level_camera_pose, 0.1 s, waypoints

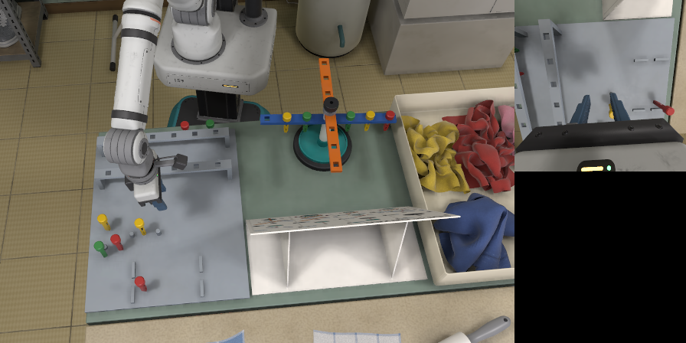R -212 1072 552, 15 99 2, 14 -1 -99, 37. Camera 1208, 1 87 50, 100 -1 0
R447768388515599502514499401037

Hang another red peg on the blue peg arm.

R435771378508600500504499400037
